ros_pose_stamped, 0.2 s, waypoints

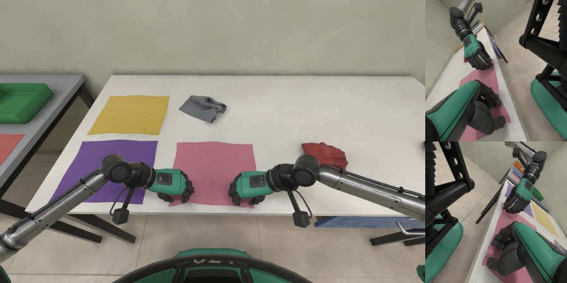R 289 -97 816, -1 3 -100, 10 99 3, 25, tips 15 24 125, 21 64 126, 4 64 125, -12 65 121, -27 70 109. L 298 106 816, 1 -3 -100, -11 99 -3, 24, tips 15 -24 124, 21 -62 126, 4 -65 125, -12 -64 122, -28 -68 109. Base. Head 0 49. Camera 104 0 1359, 61 0 -79, 0 -100 0
right_pose: {position: {x: 0.2894, y: -0.0966, z: 0.8161}, orientation: {x: -0.050, y: -0.999, z: -0.013, w: 0.005}}
right_gripper: {position: 0.0248}
right_thumb: {thumb_x: 0.0148, thumb_y: 0.0238, thumb_z: 0.1248}
right_index: {index_x: 0.0210, index_y: 0.0635, index_z: 0.1256}
right_middle: {middle_x: 0.0042, middle_y: 0.0636, middle_z: 0.1253}
right_ring: {ring_x: -0.0123, ring_y: 0.0652, ring_z: 0.1212}
right_little: {little_x: -0.0273, little_y: 0.0701, little_z: 0.1095}
left_pose: {position: {x: 0.2980, y: 0.1064, z: 0.8162}, orientation: {x: -0.056, y: 0.998, z: -0.016, w: 0.002}}
left_gripper: {position: 0.0239}
left_thumb: {thumb_x: 0.0146, thumb_y: -0.0242, thumb_z: 0.1244}
left_index: {index_x: 0.0210, index_y: -0.0615, index_z: 0.1257}
left_middle: {middle_x: 0.0039, middle_y: -0.0646, middle_z: 0.1252}
left_ring: {ring_x: -0.0123, ring_y: -0.0638, ring_z: 0.1219}
left_little: {little_x: -0.0275, little_y: -0.0682, little_z: 0.1094}
base: {forward: 0.0000, left: 0.0000, turn_left: 0.000}
head: {pan: 0.001, tilt: 0.850}

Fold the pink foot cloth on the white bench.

right_pose: {position: {x: 0.2894, y: -0.0935, z: 0.8139}, orientation: {x: -0.050, y: -0.999, z: -0.016, w: 0.005}}
right_gripper: {position: 0.0141}
right_thumb: {thumb_x: 0.0148, thumb_y: 0.0298, thumb_z: 0.1248}
right_index: {index_x: 0.0210, index_y: 0.0575, index_z: 0.1256}
right_middle: {middle_x: 0.0041, middle_y: 0.0586, middle_z: 0.1253}
right_ring: {ring_x: -0.0123, ring_y: 0.0612, ring_z: 0.1212}
right_little: {little_x: -0.0273, little_y: 0.0651, little_z: 0.1095}
left_pose: {position: {x: 0.2990, y: 0.1034, z: 0.8139}, orientation: {x: -0.056, y: 0.998, z: -0.018, w: 0.001}}
left_gripper: {position: 0.0144}
left_thumb: {thumb_x: 0.0146, thumb_y: -0.0292, thumb_z: 0.1244}
left_index: {index_x: 0.0210, index_y: -0.0555, index_z: 0.1257}
left_middle: {middle_x: 0.0039, middle_y: -0.0596, middle_z: 0.1252}
left_ring: {ring_x: -0.0123, ring_y: -0.0578, ring_z: 0.1219}
left_little: {little_x: -0.0275, little_y: -0.0632, little_z: 0.1094}
base: {forward: 0.0000, left: 0.0001, turn_left: 0.000}
